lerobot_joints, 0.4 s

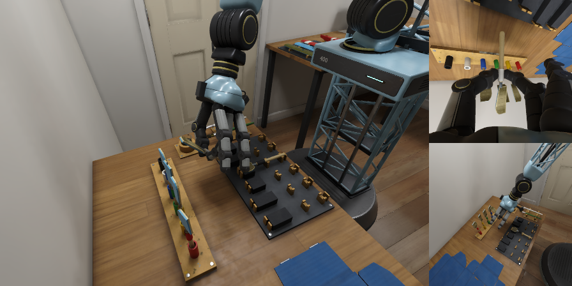R joints 21 36 35 119 -23 3 -79, 733 163 147, 42 34 -84, -31 93 22, 5, tips 0 -15 175, 30 97 176, 0 14 177, -30 97 176. Torso joints 492. Camera 861 539 495, -28 -72 -64, -92 40 -4
{"j1.pos": 21.4, "j2.pos": 35.9, "j3.pos": 34.9, "j4.pos": 119.1, "j5.pos": -22.5, "j6.pos": 2.7, "j7.pos": -79.3, "grip.pos": 3, "thumb_x.pos": 0.0, "thumb_y.pos": -14.6, "thumb_z.pos": 174.9, "index_x.pos": 30.3, "index_y.pos": 96.9, "index_z.pos": 175.9, "middle_x.pos": 0.0, "middle_y.pos": 13.9, "middle_z.pos": 177.4, "ring_x.pos": -30.3, "ring_y.pos": 97.0, "ring_z.pos": 175.8, "t1.pos": 491.5}

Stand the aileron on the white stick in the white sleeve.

{"j1.pos": 23.0, "j2.pos": 36.8, "j3.pos": 29.4, "j4.pos": 122.6, "j5.pos": -27.6, "j6.pos": -19.5, "j7.pos": -84.7, "grip.pos": 0, "thumb_x.pos": 0.0, "thumb_y.pos": 6.7, "thumb_z.pos": 164.3, "index_x.pos": 30.3, "index_y.pos": 96.6, "index_z.pos": 176.0, "middle_x.pos": 0.0, "middle_y.pos": -19.5, "middle_z.pos": 159.0, "ring_x.pos": -30.3, "ring_y.pos": 96.6, "ring_z.pos": 176.0, "t1.pos": 491.5}
